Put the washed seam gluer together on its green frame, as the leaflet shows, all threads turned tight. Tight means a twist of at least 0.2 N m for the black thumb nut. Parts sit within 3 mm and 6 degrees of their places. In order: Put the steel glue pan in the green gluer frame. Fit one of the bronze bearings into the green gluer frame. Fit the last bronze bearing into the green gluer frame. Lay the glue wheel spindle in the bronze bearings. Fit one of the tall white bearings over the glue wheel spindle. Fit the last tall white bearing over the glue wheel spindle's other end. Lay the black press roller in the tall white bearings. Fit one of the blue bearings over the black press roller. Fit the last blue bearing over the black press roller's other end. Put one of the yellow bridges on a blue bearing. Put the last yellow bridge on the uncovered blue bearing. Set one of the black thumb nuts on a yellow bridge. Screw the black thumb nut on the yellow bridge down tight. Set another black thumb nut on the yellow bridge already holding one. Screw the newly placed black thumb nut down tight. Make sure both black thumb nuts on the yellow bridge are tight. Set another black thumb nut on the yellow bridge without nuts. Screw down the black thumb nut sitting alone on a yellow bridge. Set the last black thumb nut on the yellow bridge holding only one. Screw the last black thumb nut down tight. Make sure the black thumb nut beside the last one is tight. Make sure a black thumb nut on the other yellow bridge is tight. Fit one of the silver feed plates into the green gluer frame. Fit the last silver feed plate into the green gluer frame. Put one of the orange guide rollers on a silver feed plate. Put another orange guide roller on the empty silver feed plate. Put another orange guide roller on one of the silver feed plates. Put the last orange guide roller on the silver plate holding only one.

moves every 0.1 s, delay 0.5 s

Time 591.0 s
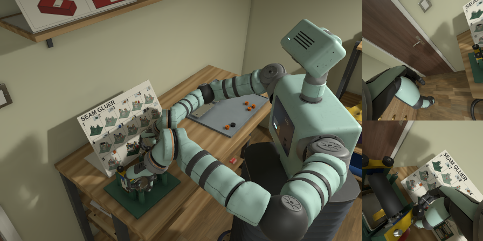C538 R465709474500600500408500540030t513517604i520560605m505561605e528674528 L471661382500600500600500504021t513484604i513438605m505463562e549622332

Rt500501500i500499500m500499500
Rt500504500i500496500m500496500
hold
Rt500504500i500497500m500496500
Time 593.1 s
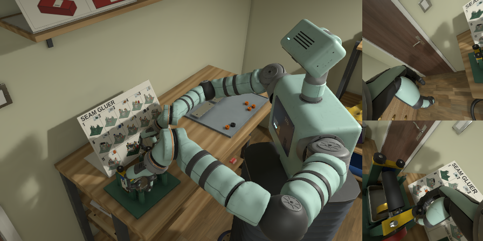C538 R465709474500600500404500526017t508524604i520554605m506555605e529674531 L471661382500600500600500504021t513484604i513438605m505463562e549622332

Rt515528487
hold
Rt516528487m498483492
hold
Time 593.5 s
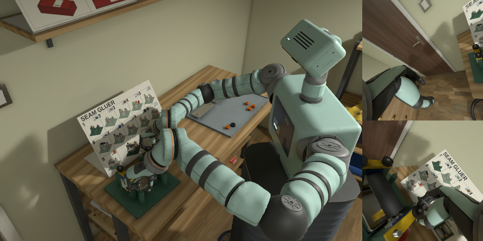C538 R465709474500600500411500547016t505525603i520553604m506555605e528673527 L471661382500600500600500504021t513484604i513438605m505463562e549622332

Rt517529487
hold
hold
hold
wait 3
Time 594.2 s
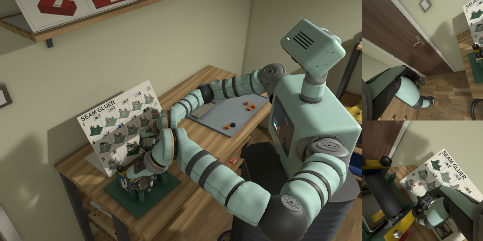C538 R466709474500600500412500547017t508524603i520553604m507555605e528674526 L471661382500600500600500504021t513484604i513438605m505463562e549622332

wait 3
Rt509524490i498489496m498486493
Rt504510498i499496499m499494498
Rt500499500i500501500m500501500
Rt500499500i500501500
Rt500499500i500502500m500502500
Rt501498500i500502500m500502500
Rt501494500i499505500m500505500
Rt501495500i499506500m500503500
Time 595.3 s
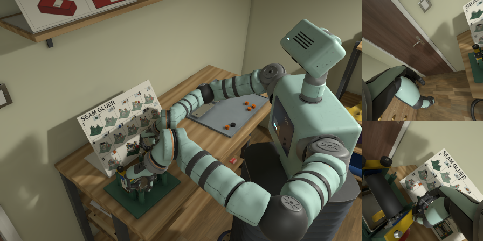C538 R465709474500600500412500547020t512523604i521554605m506556605e527674526 L471661382500600500600500504021t513484604i513438605m505463562e549622332

Rt500498500i499504500m499502500
Ri500500501
R501498500500498500500i500499500
R501499500500486500500i500499500
R501499501500473500500
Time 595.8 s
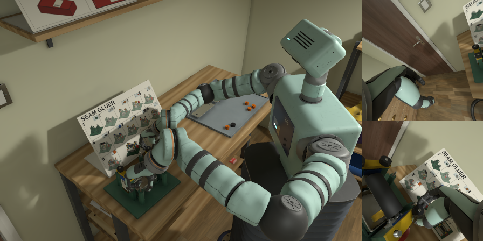C538 R466709474500600500412500548028t513518604i520559605m507560605e527674526 L471661382500600500600500504021t513484604i513438605m505463562e549622332

R501498501500467501500
R502498501500467501500
R502498501499478500500
R501498501499492500500
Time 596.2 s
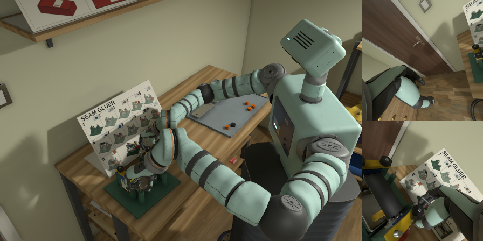C538 R466709474501600500410501544030t513518604i520561605m506561605e528673528 L471661382500600500600500504021t513484604i513438605m505463562e549622332

hold
Rt500502500i500498500m500497500
Rt500505500i500496500m500494500
Ri500496500
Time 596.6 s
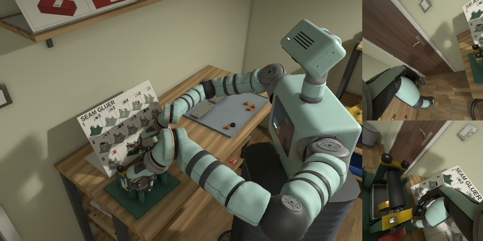C538 R466709474500600501400500499030t513518604i520560605m506561605e531672537 L471661382500600500600500504021t513484604i513438605m505463562e549622332

Rt500504500i500496500m500494500
Rt500504500i500496500m500497500
Ri500499500m500497499
Rt501515495i499493498m499492496
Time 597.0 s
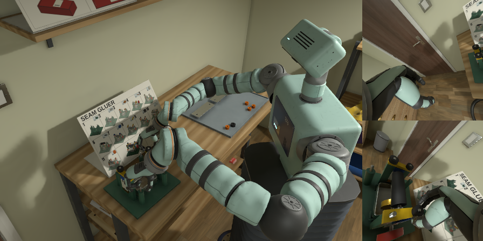C538 R466709474500600500400500496028t513519604i520559605m506559606e532672537 L471661382500600500600500504021t513484604i513438605m505463562e549622332

Rt502526490i498488496m499487494
Rt503530487i498485495m499485493
R501498500500507500500t504530487i498485495m499483493
R501498500500514500500
R501499501500517500500
R501499501500518500500m501483492
R501498501500518500500
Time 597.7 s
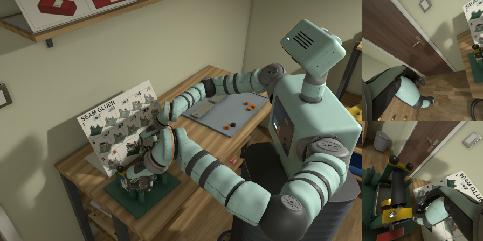C538 R466709474500600500400500496018t513524604i520555605m505554605e532672537 L471661382500600500600500504021t513484604i513438605m505463562e549622332

R501498501500517500500
R501499500500517500500t509530487i496486495
R501499500501517500500e494498485
R501498500501511500500t512530487
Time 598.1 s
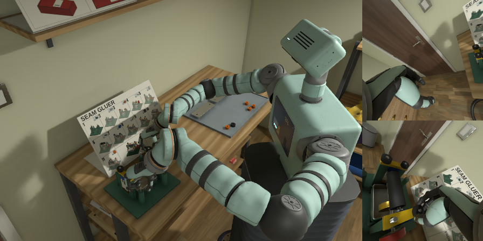C538 R466709474500600500401500517016t510524604i521554605m503553606e530673533 L471661382500600500600500504021t513484604i513438605m505463562e549622332

R502498501500504500500t514530487
R502498501
Rt516530486
hold
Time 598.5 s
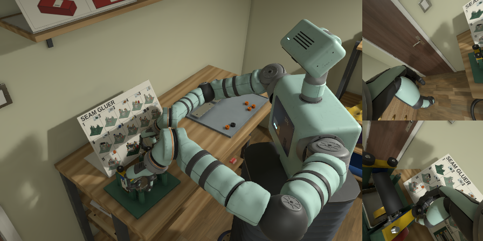C538 R465709474500600500408500539016t507525604i521553605m506554606e528674528 L471661382500600500600500504021t513484604i513438605m505463562e549622332

hold
Rt517530486i497485494m498483491
hold
hold
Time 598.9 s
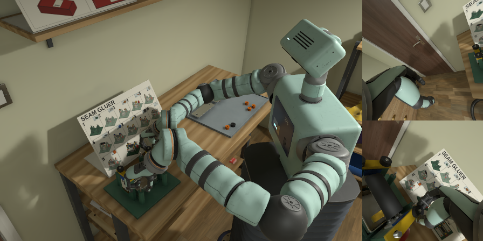C538 R465709474500600500412500547016t506525603i520553605m506554606e527673526 L471661382500600500600500504021t513484604i513438605m505463562e549622332

hold
hold
hold
hold
hold
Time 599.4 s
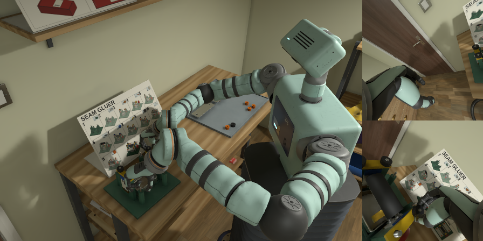C538 R465709474500600500412500547017t512524604i520554605m504554605e527673526 L471661382500600500600500504021t513484604i513438605m505463562e549622332

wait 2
Rt509525490i498488496m500487494
Rt504510497i499495498m500495498
Rt500499500i500501500m500501500
Rt500499500i500501500m500501500
Rt501499500i500502500m500501500
Rt501498500i500502500m500502500
Rt501495500i499505500m500505500
Rt500495500i500506500
Rt500497500i500503500m501503499
hold
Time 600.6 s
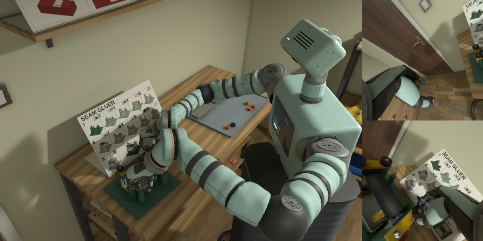C538 R466709474500600500412500547022t512522604i520556605m504556606e527673526 L471661382500600500600500504021t513484604i513438605m505463562e549622332

R501499501500499500500t500501500i500499500m501500500
R501499501500487500500
R501498501500473500500
R502498500499466500500
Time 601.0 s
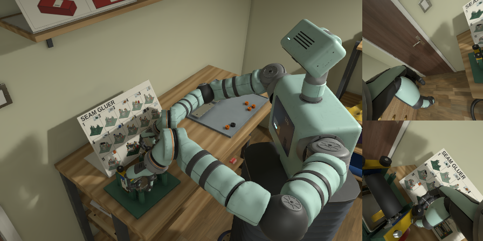C538 R466709474500600500412500548031t513517604i520562605m504561606e527673526 L471661382500600500600500504021t513484604i513438605m505463562e549622332

R502498501499466500500
R501498501500478500500
R501498501500492500500
R501499500
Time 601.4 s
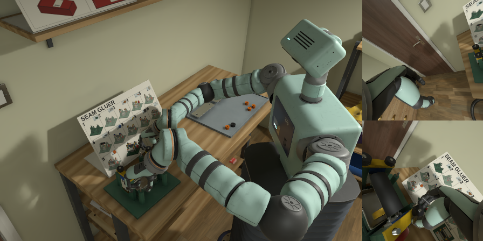C538 R465709474500600501404500529030t513518604i520561605m505561605e529673530 L471661382500600500600500504021t513484604i513438605m505463562e549622332

Rt500502500i500498500m500497500
Rt500505500i500496500m500494500
Ri500496500
Rt500504500i500495500m500494500
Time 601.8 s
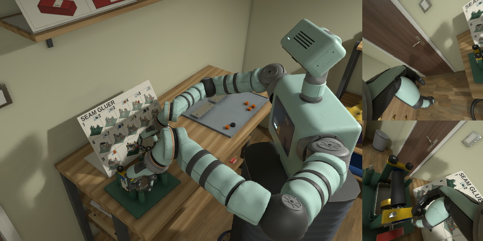C538 R466709475500600501400500496030t513518604i520561605m505561606e531672537 L471661382500600500600500504021t513484604i513438605m505463562e549622332

Rt500499500i500495500m500499500
Rt500504499i500498500m500497499
Rt501516495i499494498m500492496
Rt502524492i499490497m499488495
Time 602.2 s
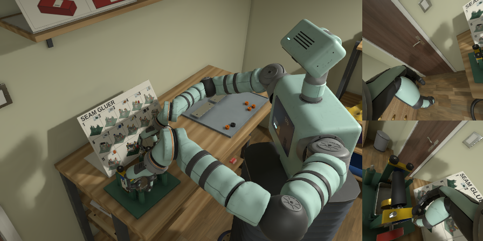C538 R466709474500600500400500496023t513521604i520557605m505556606e531672537 L471661382500600500600500504021t513484604i513438605m505463562e549622332

R501498500500501500500t502522492
R501498500500507500500t502522493i498490497
R501498500500514500500t503522492m500488495
R501498501500517500500t504525490i498488496m500487494
R501498501500518501500t506528488i498487495m500485493
R501498501500518501500t507530487i498486495m499484493
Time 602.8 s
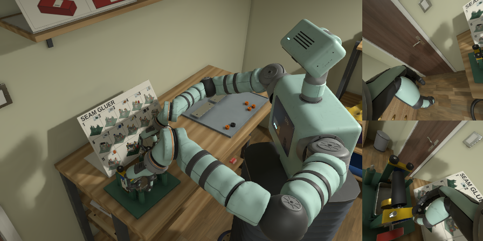C538 R466709474500600500400500496018t513524604i520555605m505554605e531672537 L471661382500600500600500504021t513484604i513438605m505463562e549622332

R501498501500517500500m499483492
R501498501500517500500t510530487
R501498500500517500500
R501498500500511500500
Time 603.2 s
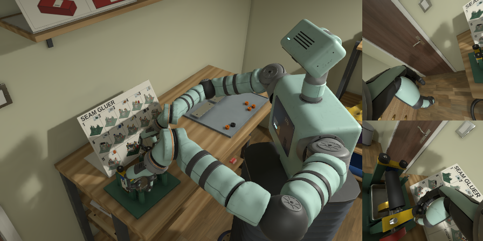C538 R465709474500600500402500520018t509524604i520554605m506555605e530673532 L471661382500600500600500504021t513484604i513438605m505463562e549622332

R502498500500504500500t514530486
hold
hold
Rt516530486i497487495
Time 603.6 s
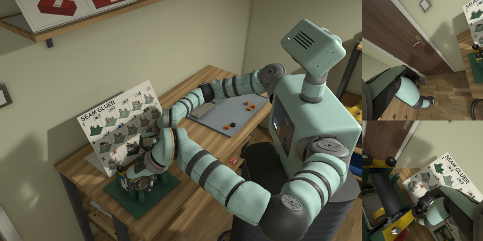C538 R465709474500600500410500545016t506525604i521553605m507554605e528674527 L471661382500600500600500504021t513484604i513438605m505463562e549622332

hold
Rt517530486m497482491
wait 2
Rt518531485i497486495
hold
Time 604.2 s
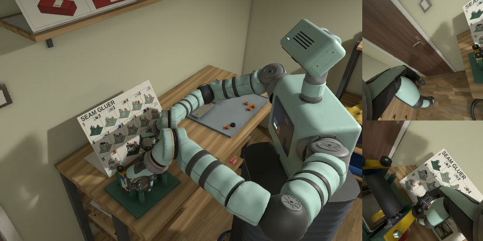C538 R466709474500600500412500547016t506525603i521553605m508555605e528674526 L471661382500600500600500504021t513484604i513438605m505463562e549622332

Rt511531485
hold
hold
hold
hold
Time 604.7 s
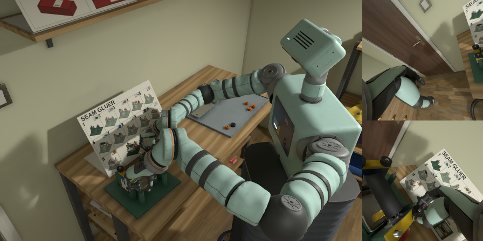C538 R466709474500600500412500547017t515524604i521553605m508555605e528674526 L471661382500600500600500504021t513484604i513438605m505463562e549622332

Rt506518494i498492498m498489496
Rt501502500i500499500m500499500
Rt500499500i500501500m500501500
Rt501499500i500501500m500501500
R501499501500501500500t501499499i500502499m500501499
Rt501498500i500502500m500502500
Rt500495500i499506500m500505500
Rt499496500m499503500
Rt499498500i499503500m498502499
Rt499500500
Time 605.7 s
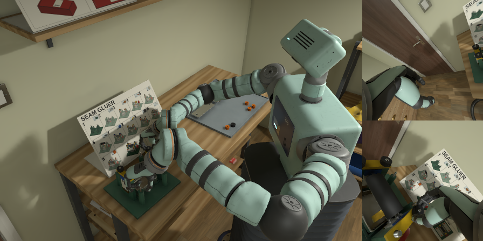C538 R466709474500600500412500547022t514522605i521555605m508557606e528674526 L471661382500600500600500504021t513484604i513438605m505463562e549622332

R501498500500493500500m499500500
R502498500500479500500
R502499501500469500500
R501499502500466500500e508493526
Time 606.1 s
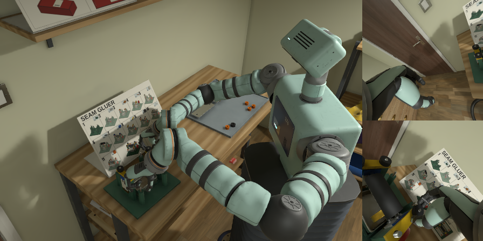C538 R465709474500600500412500548031t514517604i521561605m507561606e528674526 L471661382500600500600500504021t513484604i513438605m505463562e549622332

R501498502499472500500
R501497501499485500500
hold
hold
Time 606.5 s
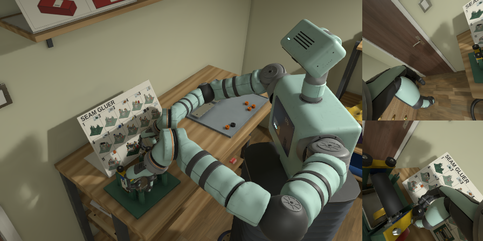C538 R466709474500600500406500534031t513518604i520561605m506561605e529674529 L471661382500600500600500504021t513484604i513438605m505463562e549622332

R501499500t500505500i500496500m500495500
hold
Ri500496500m500495500
Ri500496500m500495500
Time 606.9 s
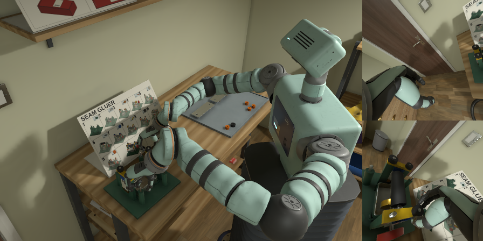C538 R466709475500600500400500496030t513518604i520561605m506561605e531671537 L471661382500600500600500504021t513484604i513438605m505463562e549622332

Rt499499500i500496500m500494500
Rt499500500i499500500m500499499
Rt500512497i499496499m499495497
Rt502524492i498491497m499490495
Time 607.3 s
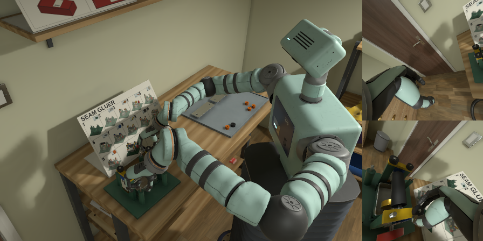C538 R466709474500600500400500496023t513521604i520558605m506557605e531672537 L471661382500600500600500504021t513484604i513438605m505463562e549622332

Rt504532486i498486495m499485493
Rt504530487i498486495
R501498501500503500500i498485495m500484493
R501498501500511500500
R501498500500516500500m499484493
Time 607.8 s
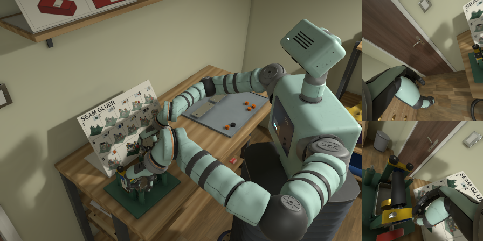C538 R466709474500600500400500496019t513523604i520555605m505554605e531672537 L471661382500600500600500504021t513484604i513438605m505463562e549622332

R501498500500517500500
R501498501500518500500
R501498501500518500500t508530487
R501498502500518500500
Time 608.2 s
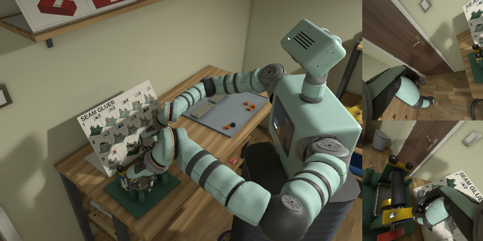C538 R466709474500600500400500503018t512524604i520554605m506555605e531672536 L471661382500600500600500504021t513484604i513438605m505463562e549622332

R501498501500518500500t511530487
R501498501501514500500
R501498501501507500500t513529487
hold
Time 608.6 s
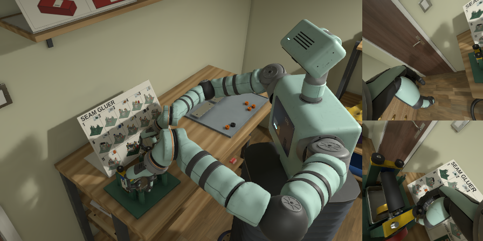C538 R465709474500600500404500526017t508524604i520553605m505555605e529673532 L471661382500600500600500504021t513484604i513438605m505463562e549622332

Rt515530487
hold
Rt516530486
hold
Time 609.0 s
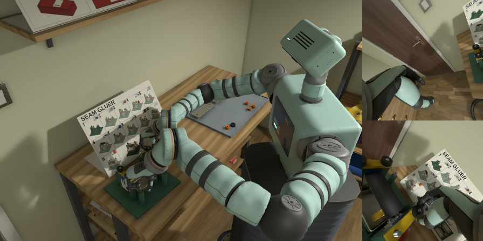C538 R465709474500600500412500547016t506525603i521553605m505554605e527673526 L471661382500600500600500504021t513484604i513438605m505463562e549622332

hold
R501498500t517530486i497485494
hold
hold
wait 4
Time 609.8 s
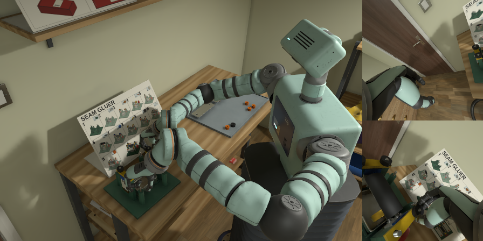C538 R466709474500600500412500547016t510524604i521553605m505554605e527673526 L471661382500600500600500504021t513484604i513438605m505463562e549622332

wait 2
Rt506518494i498492497m500491496
Rt501502500i500499500m500499500
Rt500499500i500501500m500501500
Rt501499500i500502500m500501500
Rt501499500i500502500m500502500
Rt501498500i500503500m500502500
Rt500495499i499506500m500505499
Ri499504500
Rt500498500
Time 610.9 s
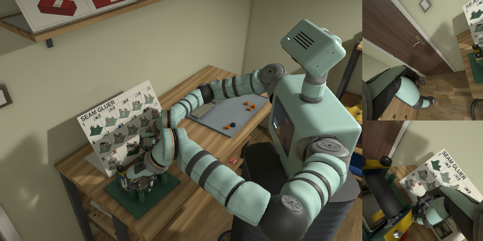C538 R465709474500600500412500547021t513522605i522555605m505556606e527673526 L471661382500600500600500504021t513484604i513438605m505463562e549622332

Rm501501500
R502499501499493500500
R502499501499479500500t500501500
R501498501500469501500
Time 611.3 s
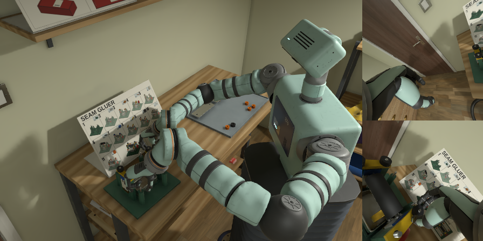C538 R465709474500600500412500548030t513518604i521560605m505560605e527673526 L471661382500600500600500504021t513484604i513438605m505463562e549622332

R501498501500466501500i499500500
R501498501500472500500
R501498501500485500500
hold
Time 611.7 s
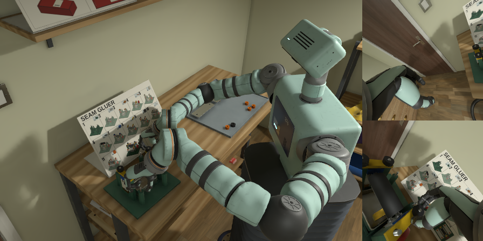C538 R466709474501600500406501534030t513517604i521560605m506561605e529673529 L471661382500600500600500504021t513484604i513438605m505463562e549622332

hold
Rt499504500i500496500m500496500
hold
Rt500504500i500496500m500496500
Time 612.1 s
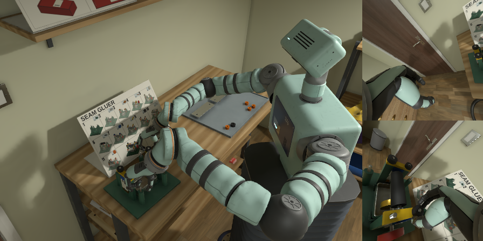C538 R466709475500600501400500496030t513518604i520560605m506561605e531672537 L471661382500600500600500504021t513484604i513438605m505463562e549622332

Rt500504500i500496500m500496500
Rt500504500i500501500m500496500
Rt500499500i501500500m499500500
Rt501510497i499495498m499496498
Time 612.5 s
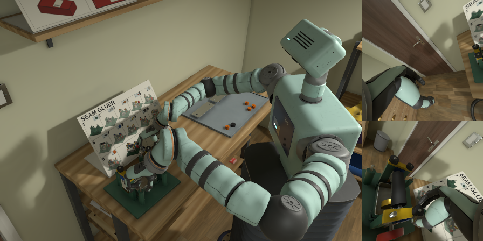C538 R466709474500600500400500496025t513520604i520558605m506558605e532672537 L471661382500600500600500504021t513484604i513438605m505463562e549622332

Rt502520493i499489497m499491496
R501498500500504500500t502519494i499491498
R501498500500511500500t502520493i499490498m500491497
R501498501500515500500
R501498501500517500500t504523491i498489496m500489495
R501498501500518500500t506526490i497488496m500487495
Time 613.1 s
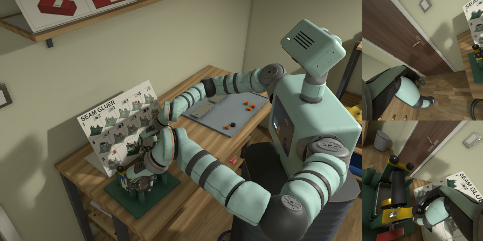C538 R466709474500600500400500496019t513524604i520555605m505555604e532672537 L471661382500600500600500504021t513484604i513438605m505463562e549622332

R501498501500518500500t507528488i497486495m499486494
R501498501500518500500t509529487i497487495
R501498501500518500500e494498485
R501498501500514500500t511528488i497487495
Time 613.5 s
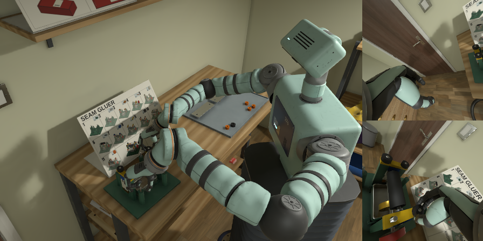C538 R466709474500600500401500516018t510524604i521554605m505555605e530673533 L471661382500600500600500504021t513484604i513438605m505463562e549622332

R501498501500507500500
Rt513528488
R501498501
Rt515528487
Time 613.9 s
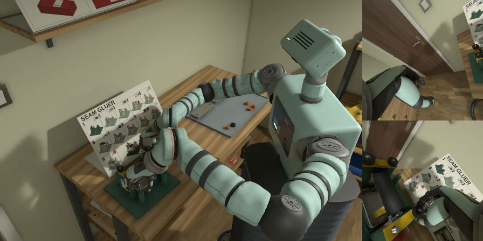C538 R466709474500600500409500542016t507525603i521554605m504554605e528673527 L471661382500600500600500504021t513484604i513438605m505463562e549622332

hold
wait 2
Rt516528487i497486495m500487494
hold
hold
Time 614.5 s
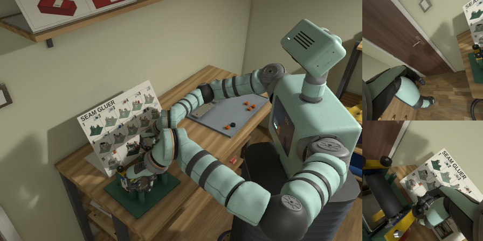C538 R466709474500600500412500547016t506526603i521554605m505554605e527673526 L471661382500600500600500504021t513484604i513438605m505463562e549622332

Rt517528487
hold
Rt518529486i497485494
hold
Rt509529486
hold
R502498501500500500500t498523490m500486494
Rt491516493i498488496m500486494
Rt491507498i498489496
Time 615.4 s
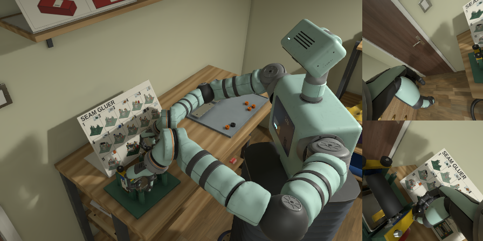C538 R466709474500600500412500547017t514524604i521554605m505554605e527673526 L471661382500600500600500504021t513484604i513438605m505463562e549622332

Ri498488496m500488495
Rt494506498i499487496m500487495
Rt494502499i499490496m500489495
R506498500t492489505i500498499m500498498
